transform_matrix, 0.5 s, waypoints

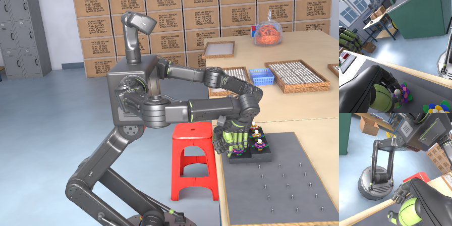R 402 -366 161, -1 -1 -100, -70 71 0, 24, tips 15 27 124, 21 66 125, 4 67 125, -13 67 122, -27 69 109. L 453 -126 72, -1 0 -100, 51 86 0, 12, tips 15 -33 124, 21 -61 126, 4 -60 125, -13 -59 122, -28 -62 109. Base. Camera 447 -1673 815, -16 92 -35, 99 14 -9
right matrix: -0.715 -0.699 -0.008 0.402 -0.699 0.715 -0.006 -0.366 0.010 0.001 -1.000 0.161; gripper: 0.024; thumb: 0.015 0.027 0.124; index: 0.021 0.066 0.125; middle: 0.004 0.067 0.125; ring: -0.013 0.067 0.122; little: -0.027 0.069 0.109
left matrix: -0.859 0.513 -0.006 0.453 0.513 0.859 -0.001 -0.126 0.004 -0.004 -1.000 0.072; gripper: 0.012; thumb: 0.015 -0.033 0.124; index: 0.021 -0.061 0.126; middle: 0.004 -0.060 0.125; ring: -0.013 -0.059 0.122; little: -0.028 -0.062 0.109
base: 0.000 0.000 0.000

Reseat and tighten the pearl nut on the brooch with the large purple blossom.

right matrix: -0.715 -0.699 -0.007 0.402 -0.699 0.715 -0.007 -0.366 0.010 0.000 -1.000 0.161; index: 0.022 0.067 0.125; middle: 0.004 0.066 0.125; ring: -0.013 0.066 0.122
left matrix: -0.990 0.144 -0.001 0.453 0.144 0.990 0.005 -0.126 0.002 0.005 -1.000 0.072; gripper: 0.000; thumb: 0.015 -0.040 0.123; index: 0.020 -0.056 0.124; middle: 0.004 -0.058 0.125; ring: -0.013 -0.054 0.122; little: -0.028 -0.056 0.109
